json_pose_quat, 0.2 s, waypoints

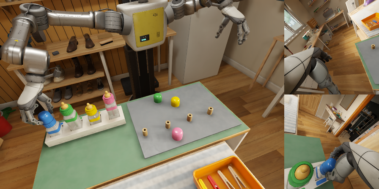R 486 -686 986, 0 0 -100, 63 -78 0, 41, tips 14 22 134, 26 79 135, 7 80 135, -11 47 60. L 530 241 1096, 0 0 -100, -96 -29 0, 104, tips 9 10 133, 25 -112 135, 7 -113 135, -11 -113 131. Base. Camera 1024 -445 1413, -70 26 -66, 42 90 -9
{"right": {"position": [0.486, -0.686, 0.986], "rotation": [0.002, -0.943, -0.333, -0.001], "gripper": 0.041, "thumb": [0.014, 0.022, 0.134], "index": [0.026, 0.079, 0.135], "middle": [0.007, 0.080, 0.135], "ring": [-0.011, 0.047, 0.060]}, "left": {"position": [0.530, 0.241, 1.096], "rotation": [0.002, -0.803, 0.596, 0.000], "gripper": 0.104, "thumb": [0.009, 0.010, 0.133], "index": [0.025, -0.112, 0.135], "middle": [0.007, -0.113, 0.135], "ring": [-0.011, -0.113, 0.131]}, "base": [0.000, 0.000, 0.000]}

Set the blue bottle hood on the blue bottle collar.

{"right": {"position": [0.486, -0.686, 0.985], "gripper": 0.044, "thumb": [0.014, 0.021, 0.134], "index": [0.026, 0.081, 0.135], "middle": [0.007, 0.082, 0.135]}, "left": {"rotation": [0.001, -0.803, 0.596, 0.000]}}
